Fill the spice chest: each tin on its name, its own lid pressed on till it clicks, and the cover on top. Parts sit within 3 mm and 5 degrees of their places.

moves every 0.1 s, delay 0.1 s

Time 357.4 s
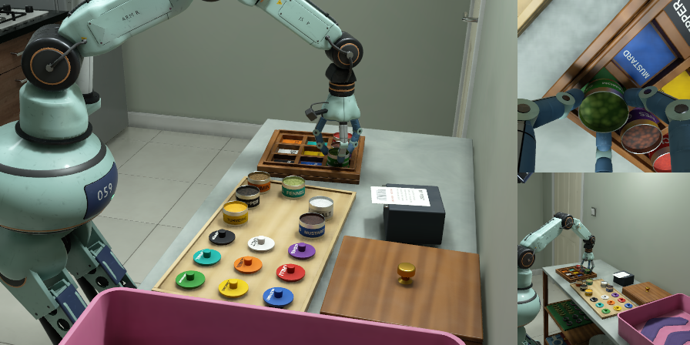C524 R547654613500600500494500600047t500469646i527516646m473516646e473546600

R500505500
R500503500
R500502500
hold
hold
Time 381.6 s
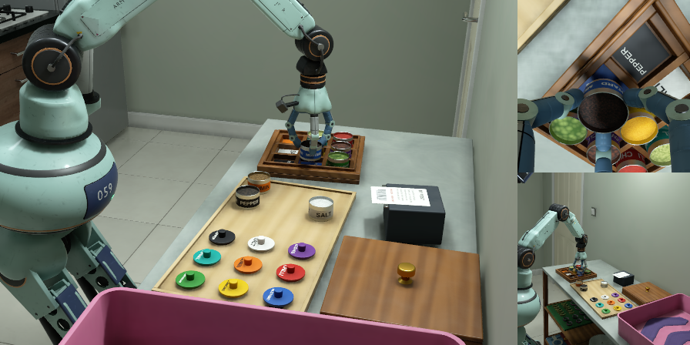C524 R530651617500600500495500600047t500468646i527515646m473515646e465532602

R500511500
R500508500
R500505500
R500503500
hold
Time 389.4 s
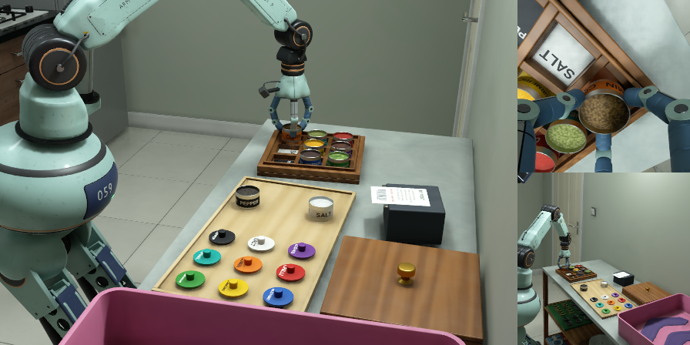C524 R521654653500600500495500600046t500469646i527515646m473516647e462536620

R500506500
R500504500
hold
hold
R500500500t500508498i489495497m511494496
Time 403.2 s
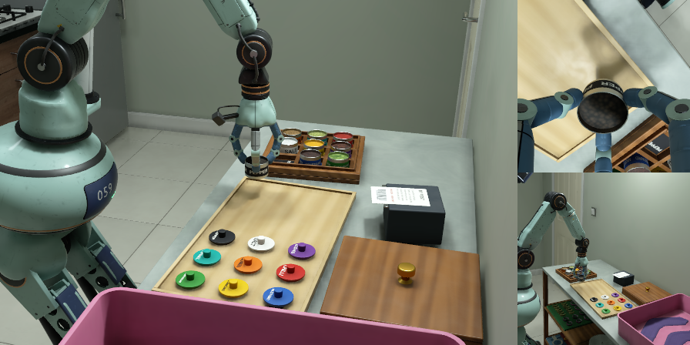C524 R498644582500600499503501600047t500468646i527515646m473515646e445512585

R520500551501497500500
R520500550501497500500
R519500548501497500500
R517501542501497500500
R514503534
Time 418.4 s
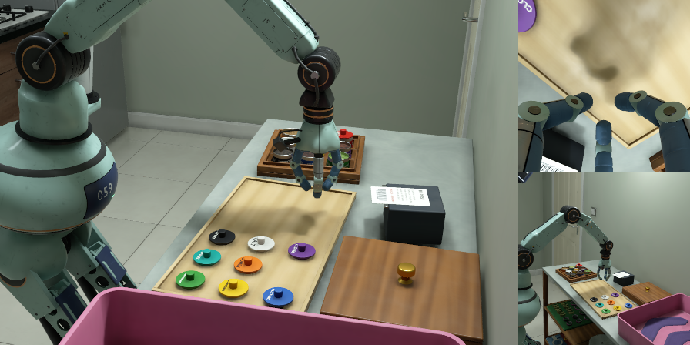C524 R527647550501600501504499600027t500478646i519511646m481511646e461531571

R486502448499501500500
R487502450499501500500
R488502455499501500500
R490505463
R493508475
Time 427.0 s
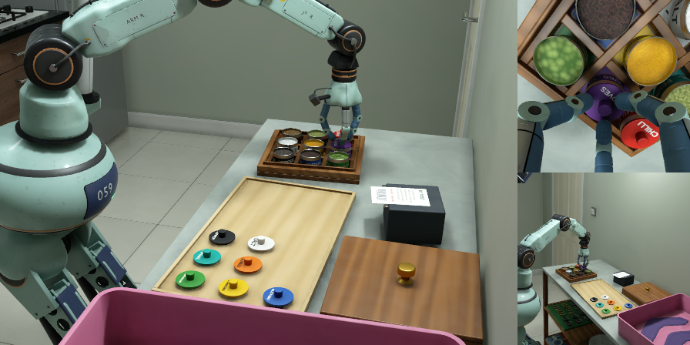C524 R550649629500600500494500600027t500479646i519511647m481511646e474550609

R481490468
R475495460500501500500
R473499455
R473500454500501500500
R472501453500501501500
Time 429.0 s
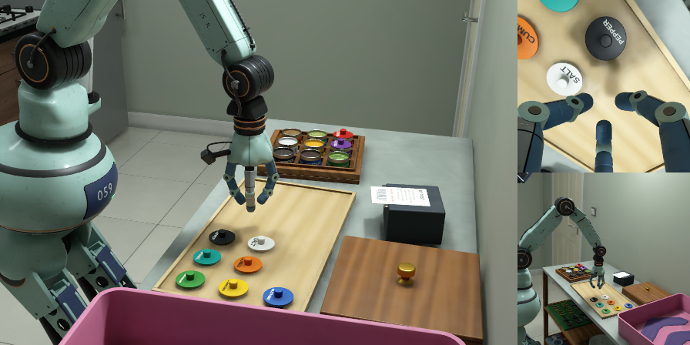C524 R492647535500600501503499600027t500479646i519511647m481511646e445517564

R471501453499501500500
R472501453499502501500
R472502453
R472502454
R476503460
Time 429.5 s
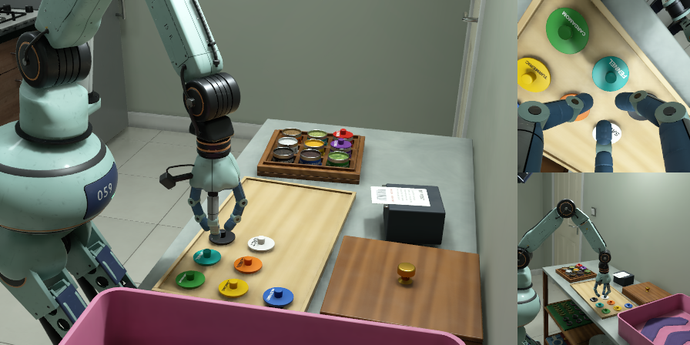C524 R477648510500600500506500600027t500479646i519511647m481511646e439519552

R480505467
R486507477
R491509486
hold
R499502498
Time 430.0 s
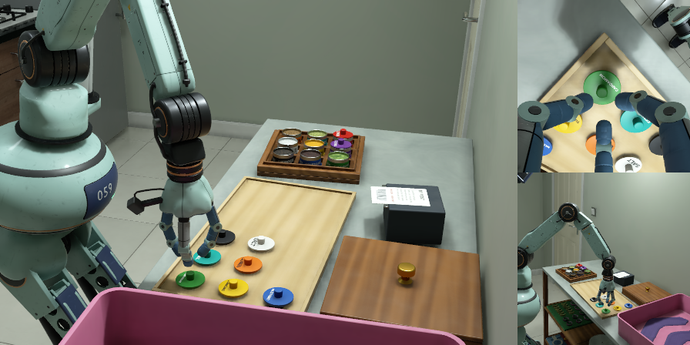C524 R467651494500600500506500600027t500479646i519511647m481511646e436522543

hold
R500500500500501500500
hold
hold
R500505502
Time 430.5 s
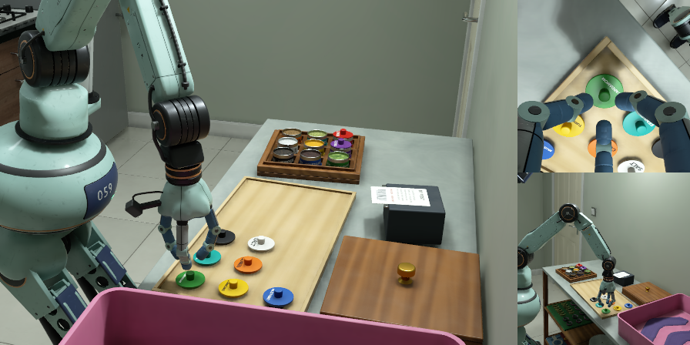C524 R467651494500600500507500600027t500479646i519511647m481511646e436523542

R501511504
R501515503
R500515501
R500512499
R500509500t500504500i496497500m504498500
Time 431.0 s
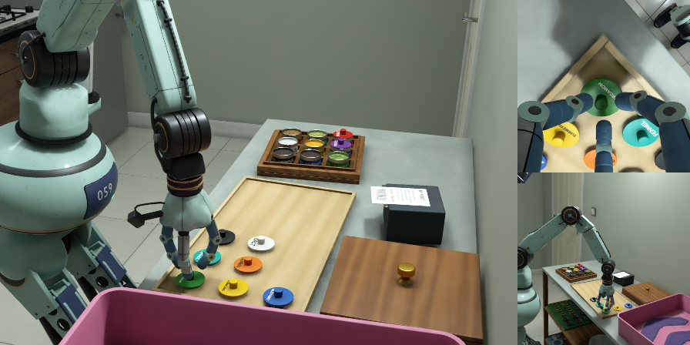C524 R467657495500600500507500600027t500479646i519511647m481511646e438526540

R500506500
R500504500i495497500m504498500
Rt500504501i495497500m504497500
Ri495497500m504497500
Rt500499500i495497500m504497500
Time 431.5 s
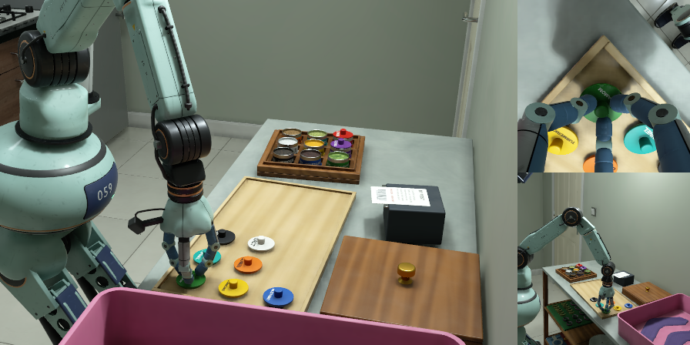C524 R467660495500600500507500600016t500484647i513508647m486508647e439527539

Ri496498500m502499500
Rt500507497i495497497m506497497
Rt500513496i489494493m512494493
Rt500513495i487493491m514492491
Rt500509496i489494493m511493493
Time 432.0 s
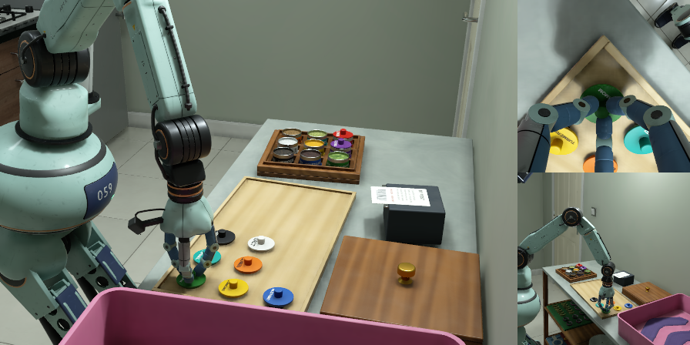C524 R467660495500600500507500600010t500486646i510506646m488508646e439527539

R500497500
R500493501
R501486503
R504477505
R510473514
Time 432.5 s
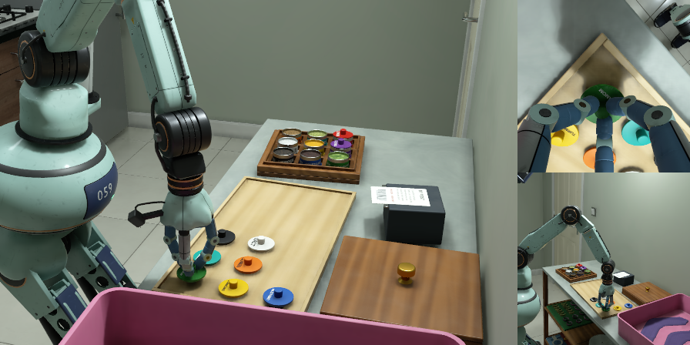C524 R467655496500600500507500600010t500486646i510506646m488508646e438525541

R517475526500499500500
R523481537
R528490542500499500500
R531496546501498500500
R531498547501498500500i490494494m510493494
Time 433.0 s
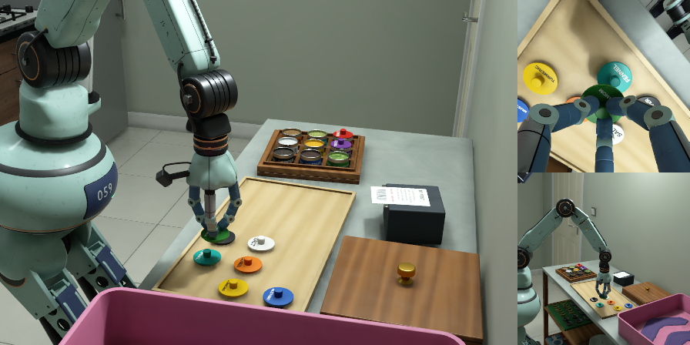C524 R479645513500600499505501600010t500486646i510506646m488508646e438517553

R531499547t500510495m511492493
R531499547501498499500t500511494i488493492m513491492
R531499547t500510495i489494493m511492493
R531498546501499500500
R531498546501498500500t500511495i488493493m513492492
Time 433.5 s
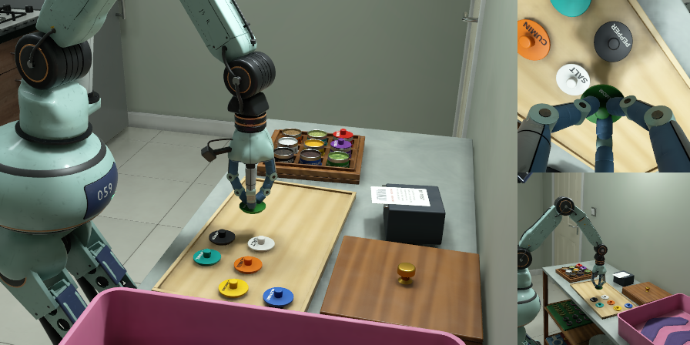C524 R496645538500600500502500600010t500486646i509506646m488508646e444517565

R531499547t500509496i490494494m511492494
R530499547500498499500
R531499547m511493494
R530499547501499500500
R531498547501498500500t500510495i489494494m512492493
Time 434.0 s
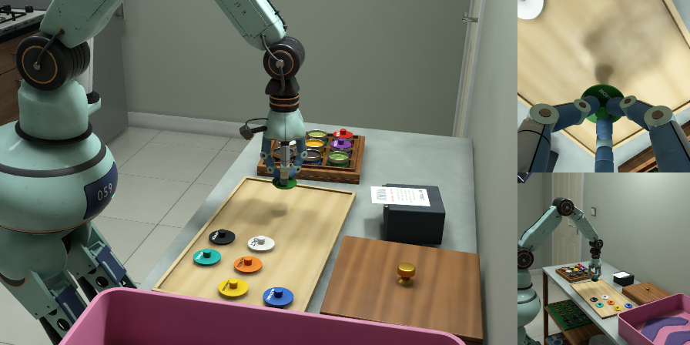C524 R513644563500600499499501600010t500486646i509506646m488508646e452519576

R531498547501498500500t500509496i490494495m511493494
R531499547t500510495i489494494m512492493
R530499547501498499500m512493493
R530499547t500509496i490494495m511493494
R530498546501499500500t500510495i489493493m512492493
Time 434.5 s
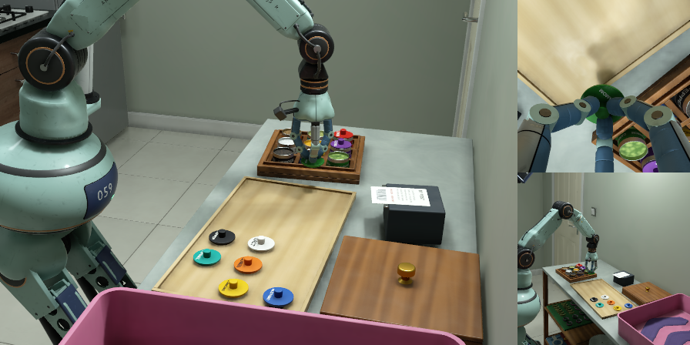C524 R530643588500600500496500600010t500486646i510507646m488508646e460526587

R530499546501499500500t500512494i487493492m514491492
R527500542t500510495i489494493m512492493
R523501535500499499500t500512494i487493492m514491491
R518502527t500513493i486492491m516490490
R512504518t500512494i488493492m514491491
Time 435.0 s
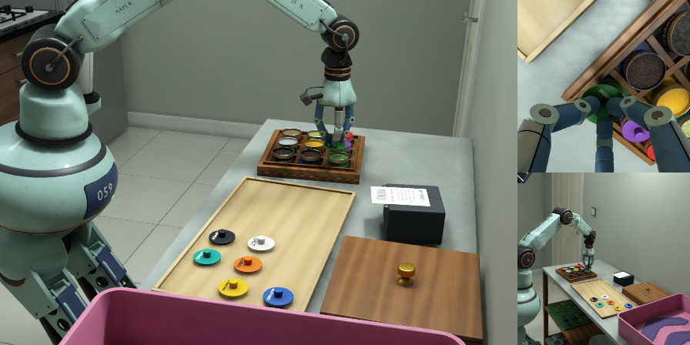C524 R544643610500600499494501600010t500487646i509507646m489508646e469537598

R506504509t500509496i491495495m511493494
R502502503
R501500501
hold
hold
R500505499
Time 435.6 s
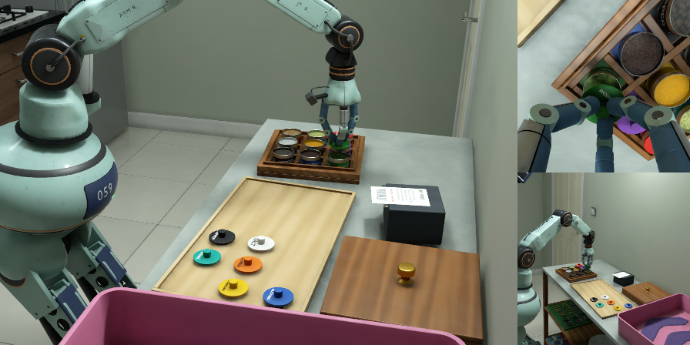C524 R547644614500600500494500600010t500486646i510507646m489508646e471541601

R500510498
R499512499
R499512500
R500510500
R501508500
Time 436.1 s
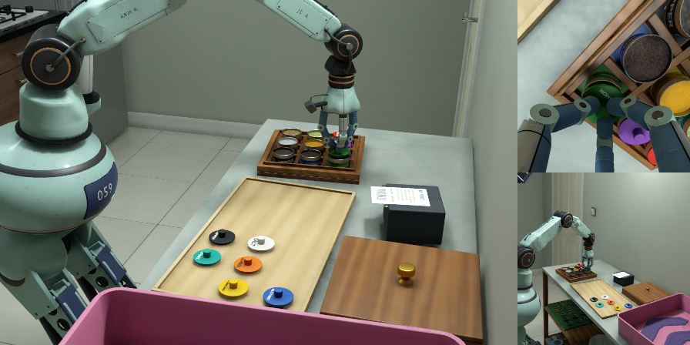C524 R547650613500600500494500600010t500486646i510507646m489508646e472543601

R500507500
R500507500
R500507500
R500509500t500511495i489494494m512492493
R500509500t500512494i488493493m513492492
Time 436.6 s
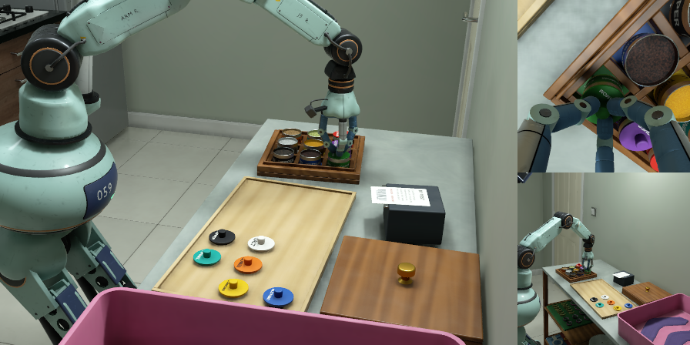C524 R547652614501600500494500600010t500487646i510507646m489508646e473545601

Rt500513493i487493492m515491491
hold
Ri487493493
Rm514491492
R499504499
R499500499t500509495i490495495m511493494
R499499499t500503498i497498498m504497498
Rt500499500i501500500m499500500
Rt500497500i503501500m497501500
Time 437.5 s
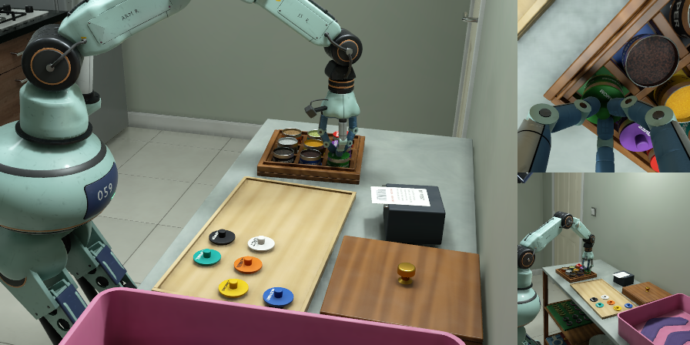C524 R547652613500600500494500600011t500487646i510507646m488509646e473545601

Rt500495500i504502500m496502500
Rt500493500i508504500m494503500
Ri506503500m495501500
Rt500497501
Ri502500501
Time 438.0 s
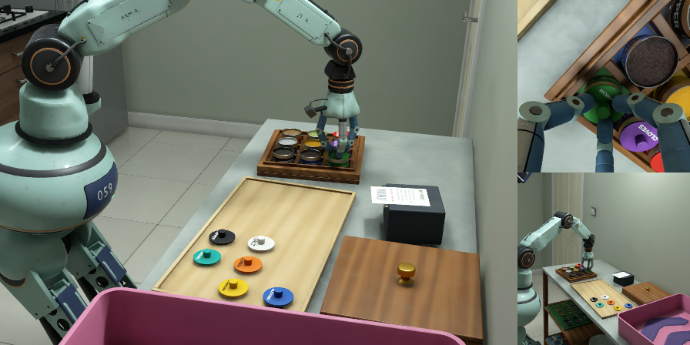C524 R547652613500600500494500600025t500479646i517511646m482511646e473544601

hold
R500499500
R499495499
R497490496
R492486489
R486486480
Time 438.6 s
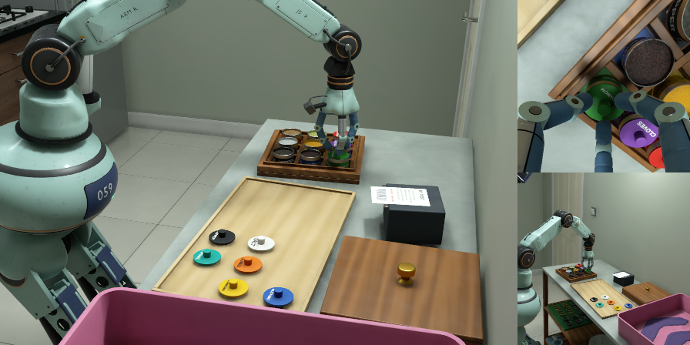C524 R546649612500600500494500600028t500478647i519511647m481511646e472543600

R478491469500501500500
R472496461
R470499457500502501500
R469501456500502501500
R468502455500502500500
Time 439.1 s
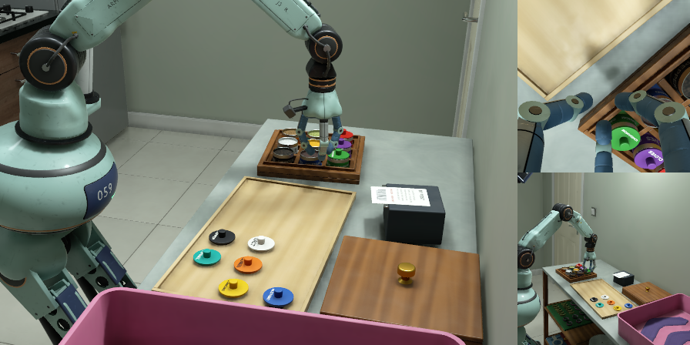C524 R532645593500600500496500600028t500478647i519511647m481511646e464530591

R468501455
R468501455499502501500
R468501455499502501500
R468502456500502501500
R467502455500502501500
